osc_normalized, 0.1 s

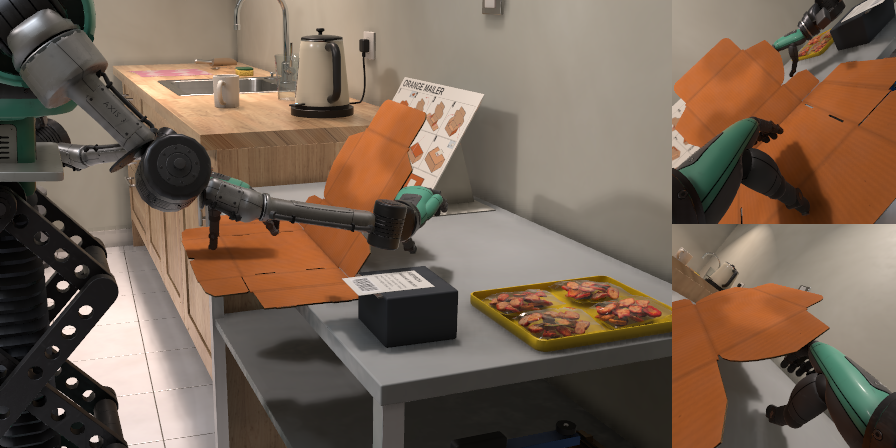R 652 -170 846, 47 53 -70, 47 52 71, 60, tips 15 9 124, 21 84 125, 4 84 125, -12 85 122, -27 87 109. L 380 10 810, 23 -8 -97, -91 34 -24, 96, tips 17 12 123, 21 -107 124, 4 -106 126, -13 -107 122, -28 -104 102. Base. Camera 35 -1487 1249, 32 91 -26, 94 -33 0

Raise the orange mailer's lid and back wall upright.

[0.000, 0.000, 0.000, 0.000, 0.000, 0.000, -0.26, 0.000, 0.000, 0.000, 0.000, 0.000, 0.000, 0.000, 0.000, 0.000, 0.000, 0.000, 0.000, 0.000, 0.000, 0.000, 0.000, 0.000, 0.000, 0.000, 0.000, 0.000, -0.55, 0.120, -0.199, -0.081, 0.010, -0.067, -0.050, 0.000, -0.079, -0.029, -0.009, -0.071, -0.037, -0.016, -0.022, -0.016, 0.000, 0.000, 0.000]
